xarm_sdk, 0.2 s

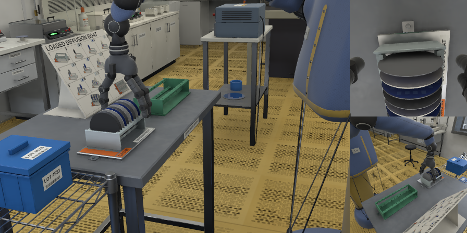R 794 125 87, 0 0 -100, -88 48 0, 141, tips 0 -78 178, 15 80 179, -15 89 177. Base. Camera 629 1397 505, 0 -94 -34, -100 1 -4
arm.set_servo_cartesian([793.9, 125.4, 87.1, -179.9, -0.1, -118.9])
arm.set_gripper_position(784)
arm.move_thumb(0.0, -78.3, 177.8)
arm.move_index(15.2, 80.2, 178.9)
arm.move_middle(-15.2, 89.3, 177.3)
base.move(0.0, 0.0, 0.0)

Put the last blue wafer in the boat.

arm.set_servo_cartesian([793.8, 125.8, 120.8, -179.9, -0.1, -118.9])
arm.set_gripper_position(850)
arm.move_thumb(0.0, -88.7, 177.8)
arm.move_index(15.2, 90.2, 177.9)
arm.move_middle(-15.2, 89.9, 178.4)
